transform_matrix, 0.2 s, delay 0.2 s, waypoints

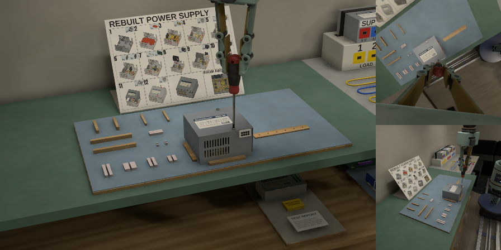R 896 -95 282, 1 -1 -100, -94 33 -1, 30. Base. Camera 914 1263 816, 7 -89 -46, -100 -6 -3
matrix: -0.331 -0.944 0.008 0.896 -0.944 0.331 -0.009 -0.095 0.006 -0.011 -1.000 0.282; gripper: 0.030
base: 0.000 0.000 0.000

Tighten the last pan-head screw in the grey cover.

matrix: -0.634 -0.774 0.006 0.896 -0.773 0.633 -0.024 -0.095 0.014 -0.020 -1.000 0.280; gripper: 0.021
base: 0.000 0.000 -0.001
